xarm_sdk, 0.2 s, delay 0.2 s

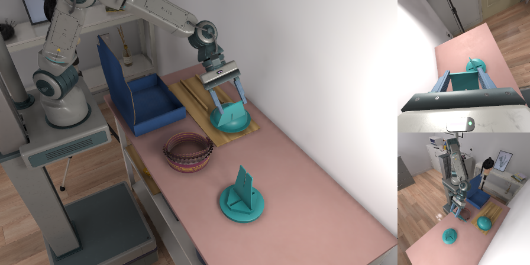R 495 -417 396, 11 -64 -76, -95 16 -27, 65. Base. Camera 13 -1092 1097, 34 62 -70, 88 -48 0
arm.set_servo_cartesian([495.0, -416.9, 395.9, -160.5, -36.4, -111.2])
arm.set_gripper_position(502)
base.move(0.0, 0.0, 0.0)

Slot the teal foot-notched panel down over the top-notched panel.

arm.set_servo_cartesian([496.1, -482.4, 413.7, -164.7, -52.9, -104.2])
arm.set_gripper_position(425)
